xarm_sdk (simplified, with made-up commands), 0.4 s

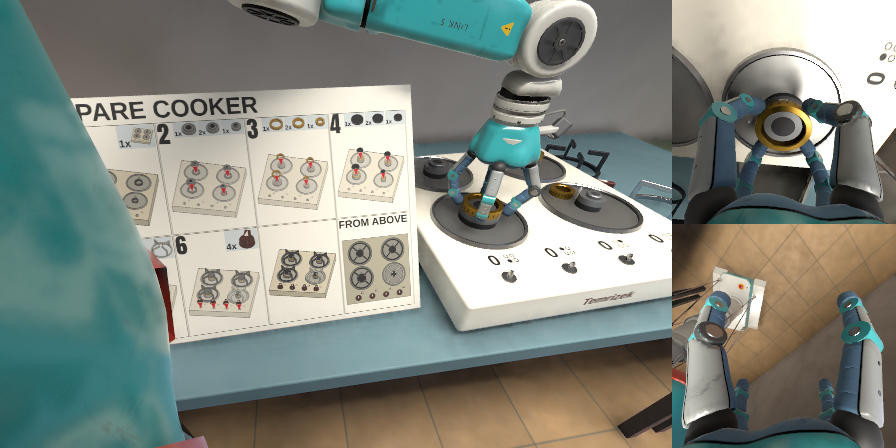R 303 -368 347, 1 1 -100, -49 -87 -1, 126, tips 0 -73 123, 72 0 123, 0 72 123, -72 0 123. L 539 220 95, 0 0 -100, 42 -91 0, 55, tips 0 34 123, 34 0 123, 0 -35 123, -34 0 123. Base. Head 52 38. Camera 129 68 343, 49 62 -61, 78 -62 0
right.set_servo_cartesian([303.4, -368.3, 347.3, -179.4, -0.4, -29.6])
right.set_gripper_position(850)
right.move_thumb(0.0, -72.6, 123.2)
right.move_index(72.4, 0.0, 123.3)
right.move_middle(0.0, 72.4, 123.3)
right.move_ring(-72.4, 0.0, 123.3)
left.set_servo_cartesian([538.7, 220.1, 94.7, 179.9, 0.2, 24.7])
left.set_gripper_position(370)
left.move_thumb(0.0, 33.6, 122.9)
left.move_index(34.2, 0.0, 123.0)
left.move_middle(0.0, -34.8, 123.2)
left.move_ring(-33.9, 0.0, 123.2)
base.move(0.0, 0.0, 0.0)
head.move(51.7, 37.7)

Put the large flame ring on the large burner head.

right.set_servo_cartesian([303.6, -368.1, 347.3, -179.4, -0.4, -29.6])
left.set_servo_cartesian([538.6, 220.4, 93.1, 179.9, 0.3, 24.8])
left.set_gripper_position(417)
left.move_thumb(0.0, 37.6, 122.9)
left.move_index(37.2, 0.0, 123.0)
left.move_middle(0.0, -37.7, 123.2)
left.move_ring(-36.9, 0.0, 123.2)
base.move(-0.2, 0.0, 0.0)
head.move(51.6, 37.7)
